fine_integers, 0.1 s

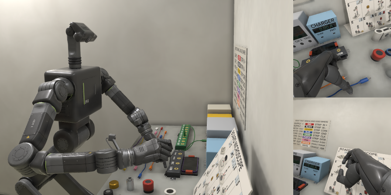R 554 -336 938, 54 64 -54, 71 0 71, 9, tips 18 30 107, 18 64 108, 6 43 74, -10 41 66, -21 39 59. L 439 -123 792, -10 -41 -91, -99 -7 14, 70, tips 15 12 123, 15 -103 125, 7 -43 74, -10 -40 66, -21 -39 59. Base. Camera 755 -1207 1339, -29 94 -21, 96 28 -5
55414,-33634,93785,16081,21765,14693,886,1758,2985,10669,1778,6401,10789,636,4341,7400,-974,4062,6570,-2131,3861,5929,43891,-12257,79189,20292,-18439,2922,7038,1484,1246,12261,1501,-10257,12470,650,-4329,7388,-961,-4049,6582,-2144,-3939,5930,0,0,0

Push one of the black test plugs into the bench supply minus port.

55406,-33638,93792,16082,21772,14681,879,1763,2991,10668,1772,6395,10789,632,4375,7385,-976,4063,6585,-2071,3877,5853,43972,-12243,78636,20291,-18436,2924,7047,1464,1269,12342,1501,-10574,12346,647,-4353,7370,-962,-4055,6583,-2129,-3939,5940,3,-3,-1
